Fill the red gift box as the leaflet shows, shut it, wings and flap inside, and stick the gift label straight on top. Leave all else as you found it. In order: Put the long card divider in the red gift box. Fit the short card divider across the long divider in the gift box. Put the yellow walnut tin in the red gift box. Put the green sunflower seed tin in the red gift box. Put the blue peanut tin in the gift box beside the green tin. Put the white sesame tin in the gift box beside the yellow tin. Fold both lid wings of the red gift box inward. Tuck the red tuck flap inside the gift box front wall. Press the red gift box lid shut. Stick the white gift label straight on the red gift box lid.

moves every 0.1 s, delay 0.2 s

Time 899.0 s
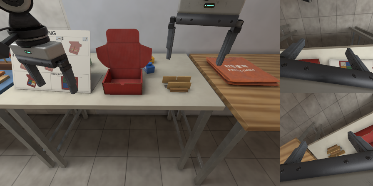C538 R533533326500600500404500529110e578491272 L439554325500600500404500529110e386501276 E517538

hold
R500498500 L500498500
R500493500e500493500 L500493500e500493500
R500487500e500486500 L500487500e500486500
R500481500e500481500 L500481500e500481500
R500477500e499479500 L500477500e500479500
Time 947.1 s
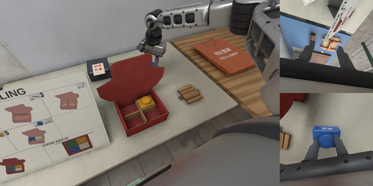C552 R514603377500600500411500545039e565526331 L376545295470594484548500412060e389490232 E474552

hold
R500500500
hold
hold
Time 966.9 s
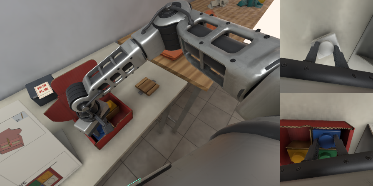C552 R461620298500600500454500411039e519534327 L335621266513598516578500437039e375532214 E474552

hold
hold
R500495500 L500495500
R500487500 L500487500
R501478502500501500500 L503473501e499492485
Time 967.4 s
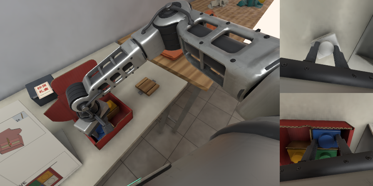C552 R461620298500600500454500411050e519534327 L335621266513598516578500437039e375532214 E474552

R503472506501502501500 L507458503e499486477
R509473517502504503478 L514447506501499501500e501481475
R516481532504508505500 L521442510e503479475
R522490545505511507500 L526441511500499501500
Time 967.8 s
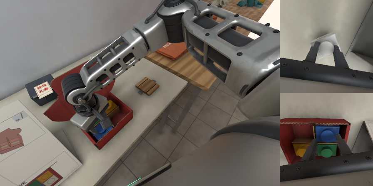C552 R462611299500600501453501412050e522528328 L337609266513598516578500437039e374528208 E474552

R526496553505512509500 L526440511500498501500
R525498549505512508500 L527442511501498501500
R520499538504510506500 L530443511501498501500
R512499524503506504500 L533447509
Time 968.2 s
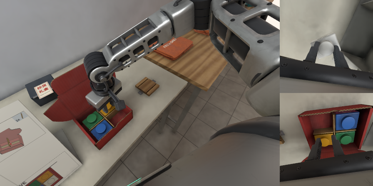C552 R471606318490599508440501420028e540524332 L347583271510598517579503439039e375521198 E474552

R505500510 L536452509500498500500
L541457508500497500500
L546462507500497500500e502486502
R500500500 L550468506500497500500e502486504
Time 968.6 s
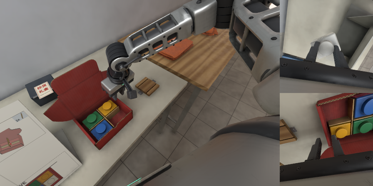C552 R476605329484598514433499426028e551523333 L361560275508598518581505441039e376517196 E474552

L554473504499496500500e502486506
L558478503499496499500e503483508
L562484503500496499500
L549490502500496499500
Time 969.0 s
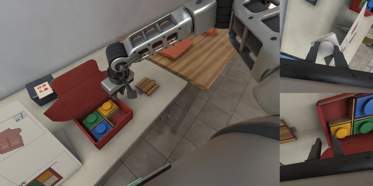C552 R476605329485598514433500426028e550523333 L382546278505598518584505446039e377511198 E474552

L523496501
hold
hold
hold
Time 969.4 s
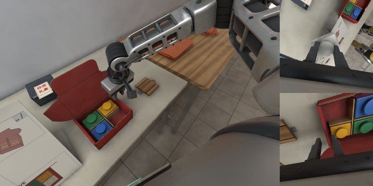C552 R476605329485598514433500426028e550523333 L402540278505598518587505450039e378505201 E474552

R500504500500500500496
R500509500
R500515499 L500500500
R500519499
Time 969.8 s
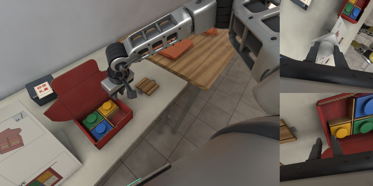C552 R476606329485598514433500426024e550524333 L402541278506598518587504450039e378506202 E474552

R500522500
R500521500
R500516500
R500511500
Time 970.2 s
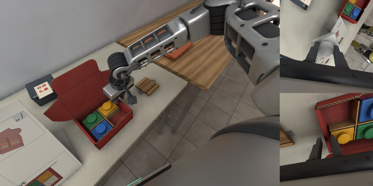C552 R476614329485598514433500426024e549528333 L402541278506598518587504450039e378506202 E474552

hold
R500501500
hold
R500500500500501500476
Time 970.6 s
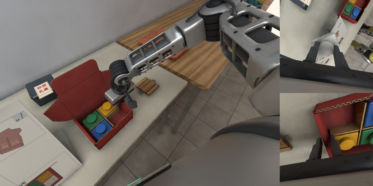C552 R476619329485598514433500426024e548531333 L402541278506598518587504450039e378506202 E474552

hold
hold
hold
hold
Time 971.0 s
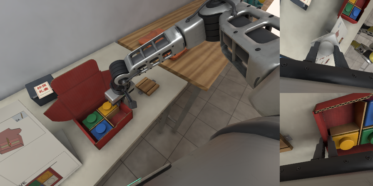C552 R476619329485598514432500426009e548531333 L402541278506598518587504450039e378506202 E474552

hold
R502500500500502500500
R505500500500504500500
R510500500500507500500e505497500
R513500501500510500500
R514500501500511500500
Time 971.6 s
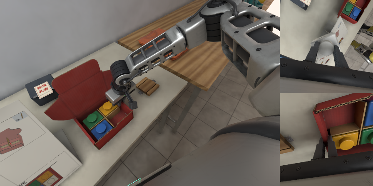C552 R478619329485598514430500429009e548532333 L402541278506598518587504450039e378506202 E474552

R513500501501511500500
R513500500500510500500
R513500501500510500500
R513500501500510500500
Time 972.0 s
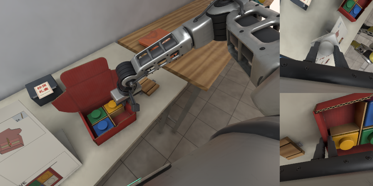C552 R484619329488598517419500441009e552531333 L402541278506598518587504450039e378506202 E474552

R513500500500510500500
R510500500500508500500
R507500500500505500500
R504500500
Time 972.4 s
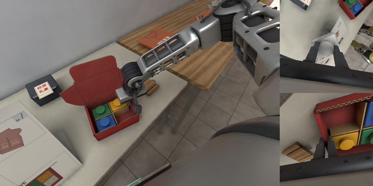C552 R489619329490598518411500454009e557531332 L402541278506598518587504450039e378506202 E474552

hold
hold
hold
R500500500500501499515
hold
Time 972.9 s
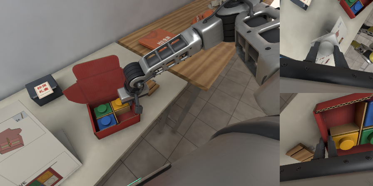C552 R491619329491598518410500456009e558532332 L402541278506598518587504450039e378506202 E474552

R500500500500500500500
hold
R500496500
R500489500
R500479500500501500500
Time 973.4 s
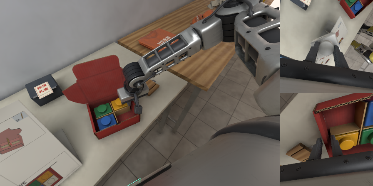C552 R490619329491598519410500457024e558532332 L402541278506598518587504450039e378506202 E474552

R501469501499502501500
R504460503497507503506
R508455506494513505500
R510451508491518506500e528480491 L507501501500498500500
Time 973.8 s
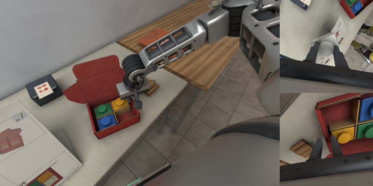C552 R491610329491598518409499458024e561527332 L402541278506598518587504450039e378506202 E474552

R511448509490522508500e531480488 L519504503500494499500
R509448511489524509500 L535509506499490498500
R506450514488524508500 L549514509499486497500
R499453518487524507500 L555518512500486497500
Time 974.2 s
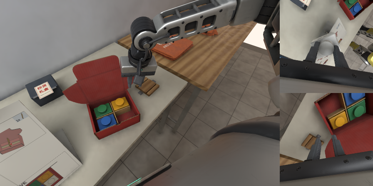C552 R495589333485598510402486484030e574518328 L405542279505598519589504454039e378505203 E474552

R492457521486523505500 L555522514500487498500e511479537
R485461525485523504500 L551527517500490498500e515479543
R479465528484523504500 L547532521501494498500
R473468531484522503500 L545535524501497499500
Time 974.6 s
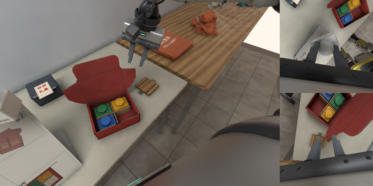C552 R495568340476597498406477523030e578514325 L428550284505598519596501473039e381497216 E474552

R468471533483521502500 L543537526501498500500
R467473533483521502500e452491508 L540537525
R469475531485520502500 L536534523501499499500
R472476528487518501500 L535532522e530508543
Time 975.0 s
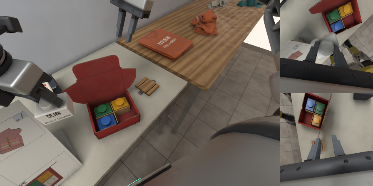C552 R483553353468593483420484558030e564510329 L448565294504598519598500479039e391493240 E474552

R478482523489514501500 L537534523500499500500
R484487518492511501500 L540537526
R492493511496506501500 L542539527501499500500
R497498504 L540537526501498500500
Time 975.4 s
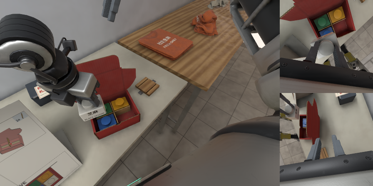C552 R471543365461588472439498579030e543508330 L464580304504598519598499481039e405497261 E474552

L533530521
L523521515
L511511509
L503503504501500500500
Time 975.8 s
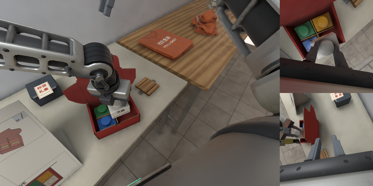C552 R469541368459586471443500582030e537508329 L481596314504598519599499483039e421508276 E474552

hold
hold
L499506500
L498515500
